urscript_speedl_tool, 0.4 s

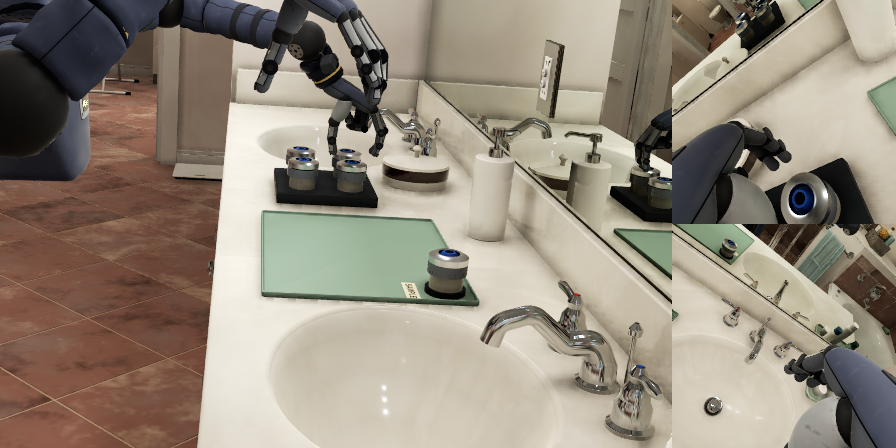R -7 162 1024, 0 100 0, 100 0 -1, 96, tips 15 -12 123, 21 106 124, 4 106 125, -13 107 122, -28 104 102. L 65 393 1778, 0 100 0, -97 0 -25, 65, tips 15 -6 124, 24 -86 125, 6 -86 125, -10 -40 65, -21 -39 59. Base. Camera 497, 2 29 96, 100 -8 0

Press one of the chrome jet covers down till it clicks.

speedl(in_tool([0.000, 0.000, 0.000, 0.00, 0.00, 0.00]), a=5) # right
rq_move(0) # right
set_thumb([0.000, 0.000, 0.000]) # right
set_index([0.000, 0.000, 0.000]) # right
set_middle([0.000, 0.000, 0.000]) # right
set_ring([0.000, 0.000, 0.000]) # right
set_little([0.000, 0.000, 0.000]) # right
speedl(in_tool([-0.001, 0.004, 0.002, 0.00, 0.00, 0.00]), a=5) # left
rq_move(146) # left
set_thumb([0.000, -0.030, 0.000]) # left
set_index([0.000, 0.031, 0.000]) # left
set_middle([0.000, 0.030, 0.000]) # left
set_ring([0.000, 0.000, 0.000]) # left
set_little([0.000, 0.000, 0.000]) # left
set_base([0.000, 0.000, 0.000])
